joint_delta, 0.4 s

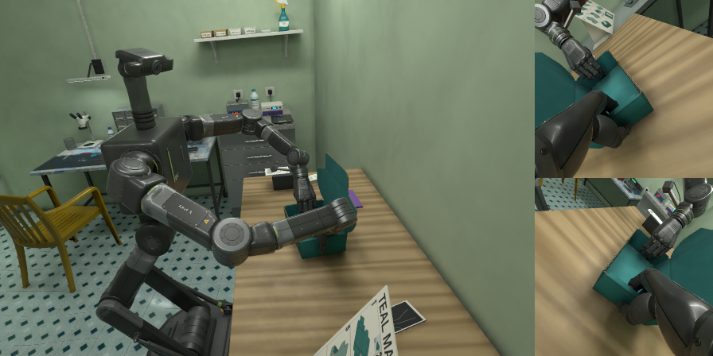R joints 65 25 -61 56 97 -85 -82, 535 -141 884, 0 0 -100, -26 96 0, 3, tips 16 42 122, 18 60 124, 5 59 124, -12 59 120, -27 60 109. L joints 84 36 -105 85 114 -42 -48, 487 86 878, 0 0 -100, -13 99 0, 3, tips 16 -41 121, 18 -59 125, 4 -59 124, -12 -59 120, -28 -57 109. Torso joints 332. Base. Camera 437 -947 1548, -6 90 -44, 100 3 -8

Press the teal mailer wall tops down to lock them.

R492513502527499508520497t505532481i501481492m500492497r500499499l500500500 L497499504497505492487497t504469482i502521491m500508496r500502499l501501499 B500500500
